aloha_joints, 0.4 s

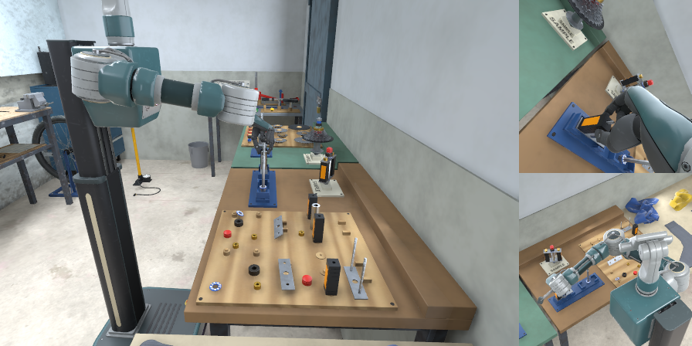R joints 79 -7 -96 96 43 -104 91, 444 182 95, 2 -25 -97, 100 7 1, 9, tips 16 31 124, 16 65 125, 7 45 63, -10 43 56, -22 42 50. Torso joints 728. Base. Camera 498 -869 440, -6 92 -38, 100 7 1
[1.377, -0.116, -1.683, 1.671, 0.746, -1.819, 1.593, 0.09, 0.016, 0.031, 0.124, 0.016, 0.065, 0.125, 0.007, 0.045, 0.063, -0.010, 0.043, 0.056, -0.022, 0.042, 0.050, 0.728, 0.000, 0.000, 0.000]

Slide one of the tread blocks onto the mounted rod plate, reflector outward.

[1.378, -0.115, -1.683, 1.672, 0.746, -1.816, 1.590, 0.16, 0.016, 0.026, 0.124, 0.016, 0.070, 0.125, 0.007, 0.045, 0.063, -0.010, 0.043, 0.056, -0.022, 0.042, 0.050, 0.728, 0.000, 0.000, 0.000]
